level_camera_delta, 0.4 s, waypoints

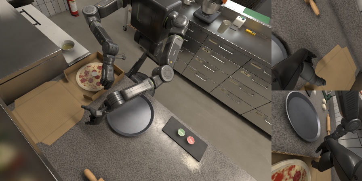R -112 680 437, -44 88 -19, 40 1 -92, 17, tips 15 25 124, 15 70 125, 6 43 75, -10 40 66, -21 39 60. L -189 686 239, -88 40 25, -16 -76 63, 60, tips 15 5 124, 15 -95 127, 6 -44 74, -10 -40 66, -21 -39 60. Base. Camera 765, 10 85 52, 99 -12 0

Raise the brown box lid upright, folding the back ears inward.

R499535500500500500495t500504500i500496500m500500499r499500500l500500501 L496527504500500500495t500496500i500497498m500500500r500500499l499500499 B500500500
